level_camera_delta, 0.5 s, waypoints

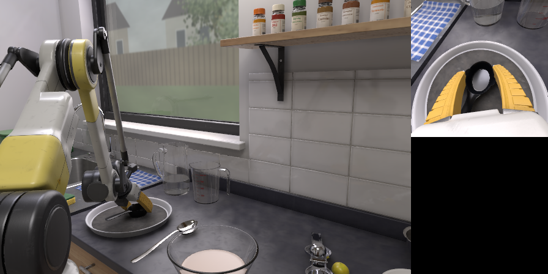R -257 469 1085, 15 72 68, 98 0 -22, 65. Camera 496, -1 19 98, 100 3 0

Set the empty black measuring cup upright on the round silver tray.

R500500500500500500526
